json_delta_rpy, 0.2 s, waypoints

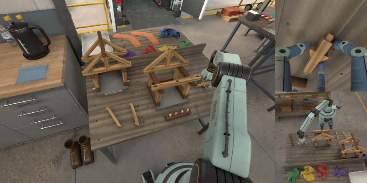R 496 -464 796, 0 -1 -100, 100 3 0, 65, tips 0 -40 147, 35 20 147, -35 20 146. Base. Head -17 53. Camera 43 188 1526, 58 -18 -80, -30 -96 0

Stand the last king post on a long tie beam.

{"arm": {"position": {"x": 0.0, "y": 0.0, "z": 0.1}, "grip": 0.29, "thumb": {"thumb_x": 0.0, "thumb_y": 12.0, "thumb_z": 0.0}, "index": {"index_x": -10.4, "index_y": -5.6, "index_z": 0.0}, "middle": {"middle_x": 9.4, "middle_y": -5.6, "middle_z": 0.0}}, "head": {"pan": 0.1, "tilt": 0.0}}
